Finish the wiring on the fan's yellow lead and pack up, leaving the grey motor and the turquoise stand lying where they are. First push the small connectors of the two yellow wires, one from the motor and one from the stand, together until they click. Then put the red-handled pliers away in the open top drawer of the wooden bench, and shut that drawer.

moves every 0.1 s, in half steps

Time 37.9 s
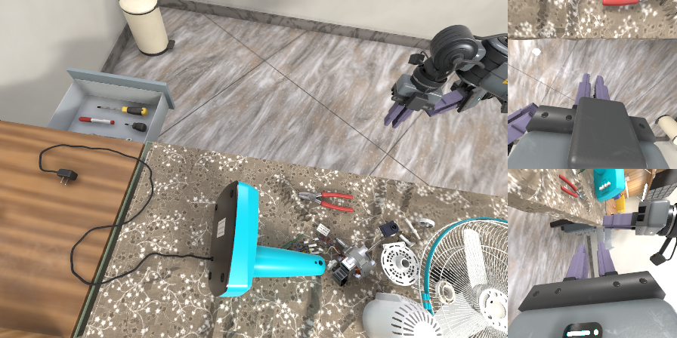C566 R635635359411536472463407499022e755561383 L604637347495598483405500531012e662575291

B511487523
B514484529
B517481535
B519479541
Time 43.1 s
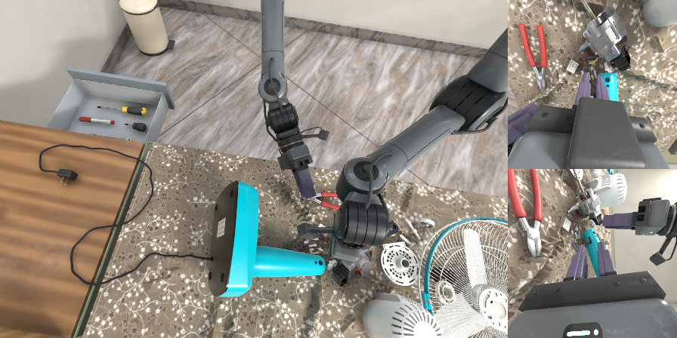C566 R546653297534536413504407463022e515579415 L561655267517598496475500403012e613593329

hold
hold
hold
L500520500499502498500
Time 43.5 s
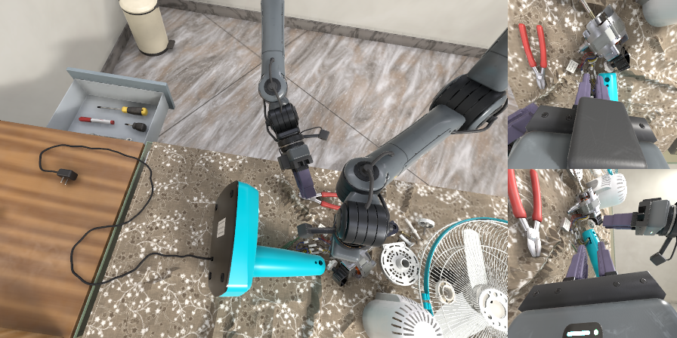C566 R546653297534536413504407463022e515579415 L561655267517598496475500403012e613593329

L502544499
L503566498501504497500
L503578498499506496500
L504568495498504497500
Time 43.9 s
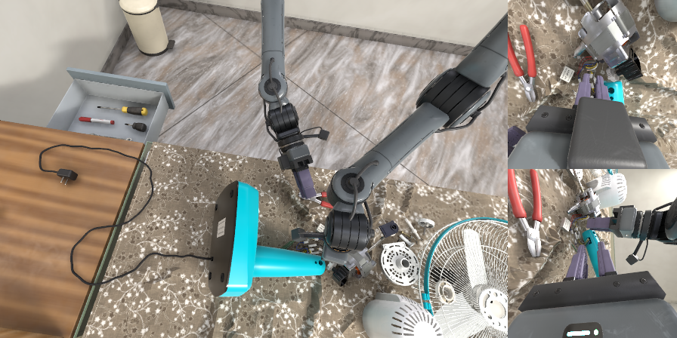C566 R546653297534536413504407463022e515579415 L562670266520598495472501404012e606593332

L503552498
L504534499499502498500
L503520501
L502510499
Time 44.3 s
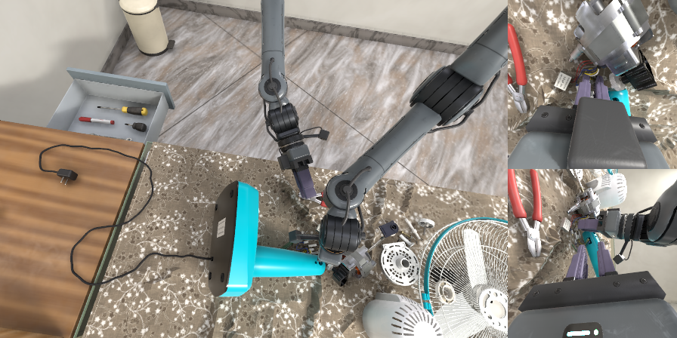C566 R546653297534536413504407463022e515579415 L562677266521598494471501404012e602592332

hold
hold
hold
Le512504499
Le525506498
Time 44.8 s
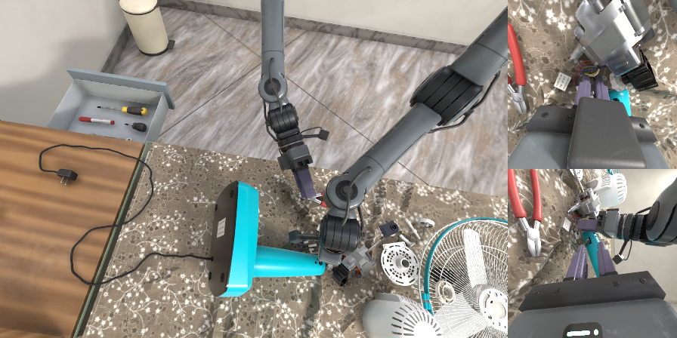C566 R546653297534536413504407463022e515579415 L562677266520598494471500404012e603592332

L502500499e530506494
Le527502494
Le524502493
Le522500493
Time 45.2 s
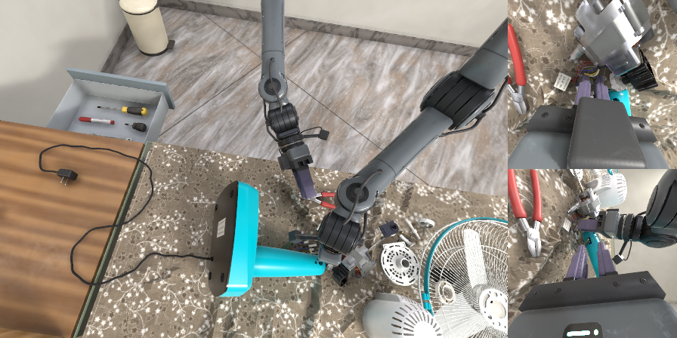C566 R546653297534536413504407463022e515579415 L562677266521598494471500404012e609593331

Le520500491
Le518498490
Le517496489
L500502500501500502500
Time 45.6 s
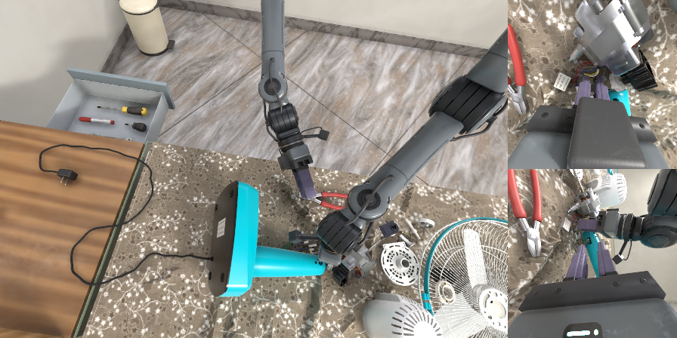C566 R546653297534536413504407463022e515579415 L562677266521598494471500404012e613593328

L504506499499502503500
L507512500
L509516499500504500500
L504514499500498500500
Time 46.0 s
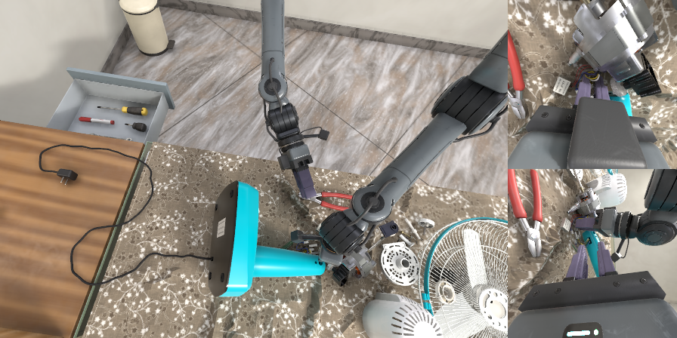C566 R546653297534536413504407463022e515579415 L564679266520598493469500405012e614593328

L498510501500488500500
L496508505500478500500
L496502505499472498500
L496500508501468497500
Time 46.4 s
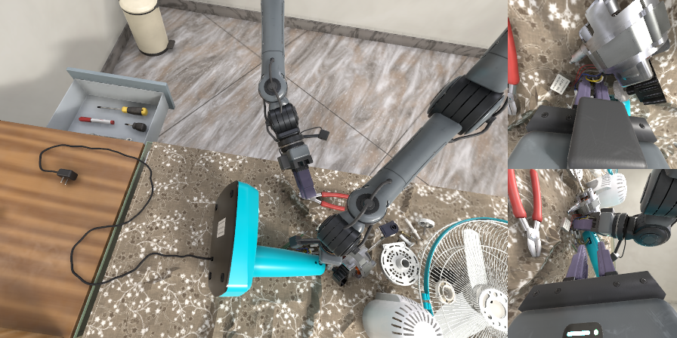C566 R546653297534536413504407463022e515579415 L563681266521598496483500401012e611593328

L494500509501466497500
L494500509501466497500
L493500507499466498500
L492500506499472498500
